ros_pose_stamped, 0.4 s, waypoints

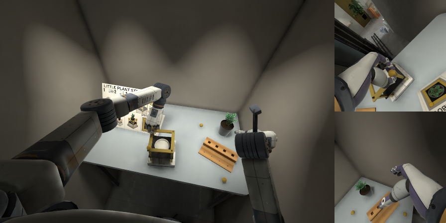R 498 -270 1161, 64 6 -76, 9 -100 0, 96, tips 15 -12 123, 21 106 124, 4 106 125, -13 107 122, -28 104 102. L 545 181 1010, 0 0 -100, 98 -21 0, 16, tips 15 -29 124, 24 -60 126, 7 -61 125, -9 -40 60, -20 -37 58. Base. Camera 127 15 1648, 65 13 -75, 19 -98 0
right_pose: {position: {x: 0.4981, y: -0.2698, z: 1.1609}, orientation: {x: -0.938, y: -0.043, z: -0.343, w: 0.016}}
right_gripper: {position: 0.0960}
right_thumb: {thumb_x: 0.0150, thumb_y: -0.0121, thumb_z: 0.1231}
right_index: {index_x: 0.0211, index_y: 0.1057, index_z: 0.1242}
right_middle: {middle_x: 0.0040, middle_y: 0.1063, middle_z: 0.1253}
right_ring: {ring_x: -0.0125, ring_y: 0.1067, ring_z: 0.1216}
right_little: {little_x: -0.0281, little_y: 0.1044, little_z: 0.1022}
left_pose: {position: {x: 0.5448, y: 0.1807, z: 1.0098}, orientation: {x: -0.778, y: -0.628, z: -0.001, w: 0.000}}
left_gripper: {position: 0.0164}
left_thumb: {thumb_x: 0.0152, thumb_y: -0.0293, thumb_z: 0.1239}
left_index: {index_x: 0.0237, index_y: -0.0605, index_z: 0.1257}
left_middle: {middle_x: 0.0065, middle_y: -0.0609, middle_z: 0.1247}
left_ring: {ring_x: -0.0094, ring_y: -0.0400, ring_z: 0.0596}
left_little: {little_x: -0.0199, little_y: -0.0374, little_z: 0.0581}
base: {forward: 0.0000, left: 0.0000, turn_left: 0.000}

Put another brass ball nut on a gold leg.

right_pose: {position: {x: 0.4986, y: -0.2701, z: 1.1609}, orientation: {x: -0.937, y: -0.046, z: -0.347, w: 0.017}}
right_thumb: {thumb_x: 0.0149, thumb_y: -0.0120, thumb_z: 0.1231}
right_index: {index_x: 0.0211, index_y: 0.1056, index_z: 0.1243}
right_ring: {ring_x: -0.0126, ring_y: 0.1067, ring_z: 0.1216}
left_pose: {position: {x: 0.5445, y: 0.1808, z: 1.0088}, orientation: {x: -0.692, y: -0.722, z: -0.001, w: 0.001}}
left_gripper: {position: 0.0200}
left_thumb: {thumb_x: 0.0153, thumb_y: -0.0269, thumb_z: 0.1239}
left_index: {index_x: 0.0239, index_y: -0.0636, index_z: 0.1257}
left_middle: {middle_x: 0.0066, middle_y: -0.0638, middle_z: 0.1247}
left_ring: {ring_x: -0.0096, ring_y: -0.0401, ring_z: 0.0590}
left_little: {little_x: -0.0194, little_y: -0.0380, little_z: 0.0578}
base: {forward: -0.0009, left: 0.0000, turn_left: 0.000}
